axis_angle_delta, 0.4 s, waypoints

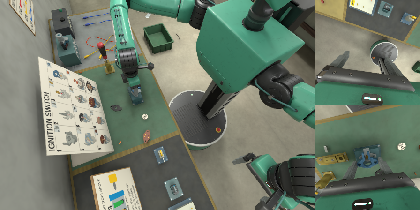R 509 -145 88, 0 0 -100, 13 99 0, 65. L 372 422 255, 0 0 -100, 0 -100 0, 110. Base. Camera 631 279 765, -24 -37 -90, -87 49 3

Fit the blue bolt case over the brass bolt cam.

right position: -0.1 0.0 -0.2; gripper: 6.2
left position: 0.0 0.0 0.0; rotation: 0.66 -0.75 0.06 0.1
base: 0.0 0.0 0.0
